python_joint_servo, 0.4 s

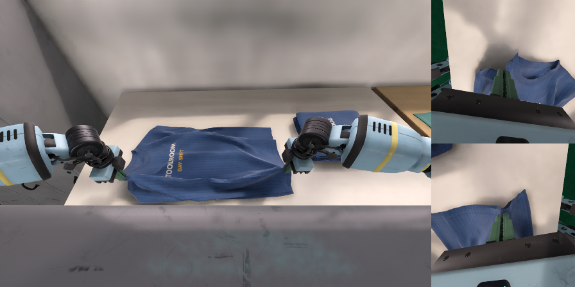R joints 77 55 -92 111 -112 75 148, 399 -267 887, 6 0 -100, -100 -3 -6, 3. L joints 85 66 -104 115 -109 68 -33, 367 337 888, 5 1 -100, 100 5 5, 4. Torso joints 514. Base. Head 0 52. Camera 92 0 1432, 62 0 -79, 0 -100 0
right.servo_j([1.343, 0.953, -1.605, 1.936, -1.949, 1.308, 2.577])
right.gripper.move(0.003)
left.servo_j([1.489, 1.157, -1.816, 2.015, -1.910, 1.182, -0.583])
left.gripper.move(0.004)
torso.move(0.514)
base.move(0.000, 0.000, 0.000)
head.move(0.000, 0.908)

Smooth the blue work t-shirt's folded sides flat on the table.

right.servo_j([1.451, 0.995, -1.569, 2.016, -1.845, 1.406, 2.583])
right.gripper.move(0.001)
left.servo_j([1.583, 1.202, -1.747, 2.084, -1.810, 1.308, -0.603])
left.gripper.move(0.002)
